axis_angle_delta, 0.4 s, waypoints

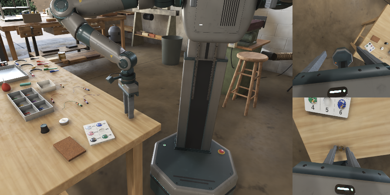R 276 -363 14, -1 0 -100, -81 -59 0, 40. L 625 -61 515, 0 0 -100, 0 -100 0, 128. Camera 1065 -150 528, -87 -14 -47, -17 99 1

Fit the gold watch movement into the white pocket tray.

right position: 0.0 0.0 -0.1; rotation: 0.72 -0.69 -0.07 0.1
left position: 0.0 0.0 0.0; rotation: -0.63 -0.77 -0.05 0.1
